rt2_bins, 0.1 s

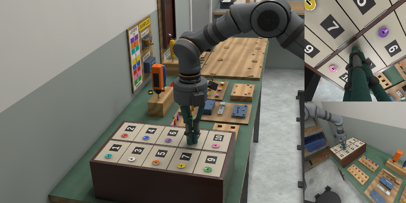R 561 104 150, 0 1 -100, 100 7 0, 7. Base. Camera 315 1107 755, 31 -85 -41, -95 -32 -6

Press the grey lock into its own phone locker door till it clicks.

0 130 121 134 129 129 111 212 128 128 128
